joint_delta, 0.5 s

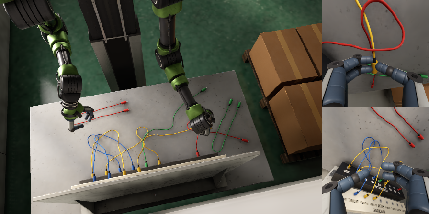R joints -12 -37 142 -27 -71 -116, 314 -199 1059, 19 18 -96, -70 71 0, 24, tips 0 -21 129, 12 20 131, -12 21 131. L joints 13 -2 90 -35 -110 -42, 397 381 904, 11 19 -97, -89 46 -1, 4, tips 0 8 126, 12 -12 131, -12 -12 131. Torso joints 807. Base. Camera 737 67 2153, -37 7 -93, 19 98 0

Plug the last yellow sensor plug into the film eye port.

R500500500500500500501t500500500i500501500m500500500 L395261776525523548496t500485489i500514492m500516491 B500500500
